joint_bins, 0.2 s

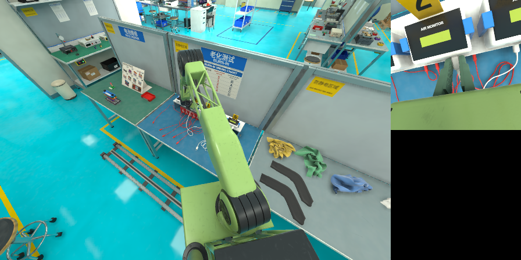R joints -8 68 89 95 -23 -49, 1018 32 147, 37 -34 -87, -69 -73 0, 15. Torso joints 974. Base. Head -10 52. Camera 14 182 1088, 61 -11 -79, -17 -99 0

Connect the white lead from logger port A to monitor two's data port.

128 128 128 128 128 128 63 128 128 128 128 128 128
